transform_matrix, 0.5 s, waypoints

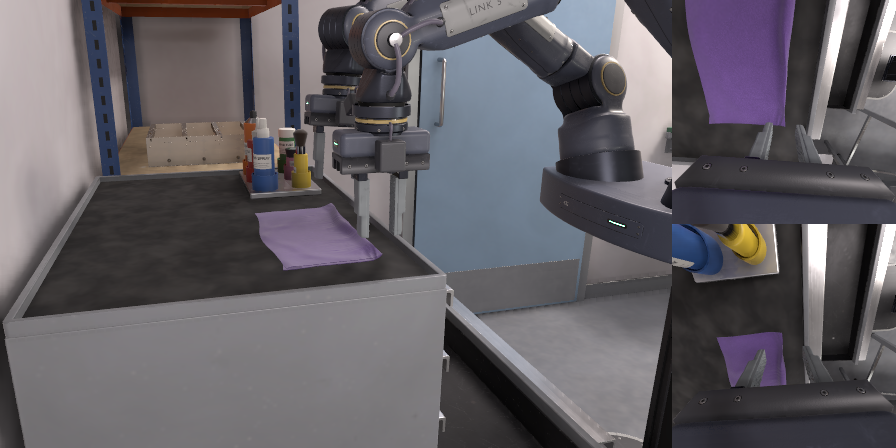R 634 -62 1026, 8 7 -99, -100 0 -8, 52. L 642 175 1004, 0 0 -100, -100 0 0, 32. Base. Camera 868 829 1216, -24 -93 -29, -97 25 0
right matrix: 0.011 -0.997 0.082 0.634 -0.998 -0.005 0.070 -0.062 -0.069 -0.083 -0.994 1.026; gripper: 0.052
left matrix: -0.002 -1.000 -0.004 0.642 -1.000 0.002 0.000 0.175 0.000 0.004 -1.000 1.004; gripper: 0.032
base: 0.000 0.000 0.000

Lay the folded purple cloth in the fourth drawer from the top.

right matrix: -0.004 -1.000 0.002 0.663 -1.000 0.004 -0.003 -0.048 0.003 -0.002 -1.000 1.002
left matrix: -0.001 -1.000 0.001 0.662 -1.000 0.001 -0.001 0.170 0.001 -0.001 -1.000 1.002
